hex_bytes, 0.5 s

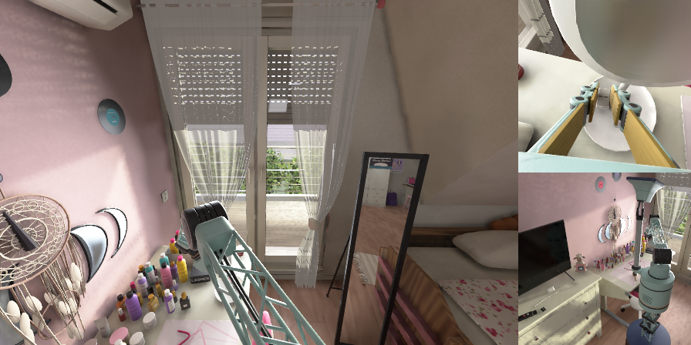R -158 917 787, 63 78 6, 10 1 -100, 24. Base. Camera 978, 0 34 94, 100 0 0

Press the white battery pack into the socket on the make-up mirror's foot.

7B380586E800800800FFF800800800
